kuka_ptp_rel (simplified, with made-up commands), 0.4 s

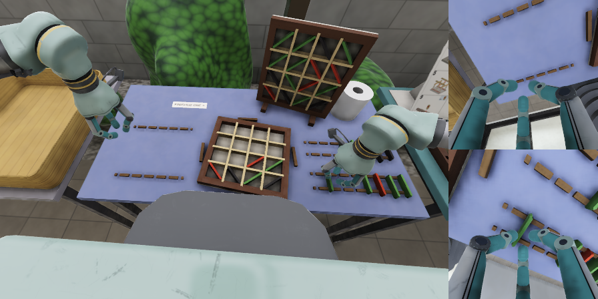R joints 91 65 -115 123 -128 82 -53, 374 -325 48, 0 0 -100, 1 -100 0, 21, tips 0 -19 147, 16 9 147, -16 9 147. L joints 98 65 -98 119 -121 106 -58, 414 327 176, 0 0 -100, 21 -98 0, 21, tips 0 18 147, 17 -9 147, -16 -9 147. Torso joints 378. Base. Camera 95 5 599, 54 4 -84, 7 -100 0

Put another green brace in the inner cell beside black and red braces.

R: PTP_REL {A1 -2.59, A2 -1.09, A3 -0.81, A4 -1.50, A5 -1.32, A6 -2.82, A7 2.17}
R: GRIP(21.0)
L: PTP_REL {A1 -0.07, A2 0.00, A3 -0.01, A4 -0.01, A5 -0.02, A6 -0.07, A7 0.03}
L: GRIP(20.5)
